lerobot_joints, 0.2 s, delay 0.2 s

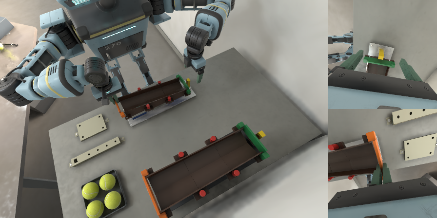R joints 128 40 -85 115 -80 96 -104, 446 -157 157, 0 0 -100, 0 -100 0, 5. L joints 133 52 -94 113 -81 92 152, 469 238 140, -1 0 -100, 100 0 -1, 104. Torso joints 355. Base. Camera 906 -89 794, -44 15 -89, 45 89 -7
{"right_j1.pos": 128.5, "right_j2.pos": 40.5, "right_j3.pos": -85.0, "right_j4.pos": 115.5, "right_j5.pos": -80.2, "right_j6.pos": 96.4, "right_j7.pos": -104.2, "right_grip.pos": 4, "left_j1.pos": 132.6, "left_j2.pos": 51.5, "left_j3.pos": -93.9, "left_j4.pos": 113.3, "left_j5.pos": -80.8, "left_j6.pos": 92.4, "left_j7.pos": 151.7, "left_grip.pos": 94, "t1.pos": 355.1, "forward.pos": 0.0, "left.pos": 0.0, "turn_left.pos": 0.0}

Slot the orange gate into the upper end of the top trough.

{"right_j1.pos": 128.1, "right_j2.pos": 39.4, "right_j3.pos": -85.3, "right_j4.pos": 115.2, "right_j5.pos": -80.7, "right_j6.pos": 96.1, "right_j7.pos": -103.5, "right_grip.pos": 0, "left_j1.pos": 132.6, "left_j2.pos": 51.5, "left_j3.pos": -93.9, "left_j4.pos": 113.3, "left_j5.pos": -80.8, "left_j6.pos": 92.4, "left_j7.pos": 151.7, "left_grip.pos": 94, "t1.pos": 355.1, "forward.pos": -0.1, "left.pos": 0.2, "turn_left.pos": 0.0}
